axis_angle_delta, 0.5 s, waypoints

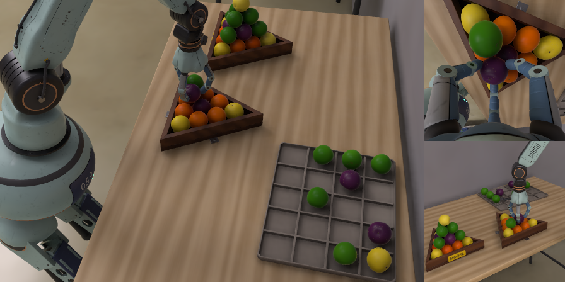R 266 294 103, 0 0 -100, 78 -63 0, 47, tips 0 -32 146, 27 15 146, -28 15 146. Base. Camera 614 -895 1113, -17 69 -70, 97 24 0

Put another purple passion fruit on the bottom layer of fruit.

position: 0.0 0.0 -0.8; rotation: 0.67 -0.74 0.04 0.2; gripper: 5.4; thumb: 0.0 -0.4 0.0; index: 0.3 0.2 0.0; middle: -0.3 0.2 0.0
base: 0.0 0.0 0.0
